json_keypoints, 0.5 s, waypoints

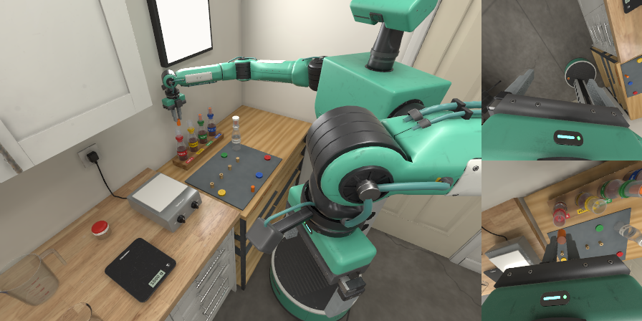R 678 -573 315, 0 1 -100, -85 -53 0, 18. L 542 450 589, 0 0 -100, 0 -100 0, 110. Base. Camera 689 583 932, -23 -74 -64, -95 30 -1
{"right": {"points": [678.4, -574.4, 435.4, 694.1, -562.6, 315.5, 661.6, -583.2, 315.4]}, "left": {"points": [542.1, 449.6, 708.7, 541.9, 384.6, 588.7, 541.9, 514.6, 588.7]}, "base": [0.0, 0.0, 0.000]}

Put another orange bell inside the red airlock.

{"right": {"points": [688.6, -587.2, 423.5, 697.6, -581.9, 303.5, 680.4, -592.8, 303.5]}, "left": {"points": [541.5, 449.9, 708.9, 541.3, 384.7, 589.0, 541.3, 514.7, 588.8]}}
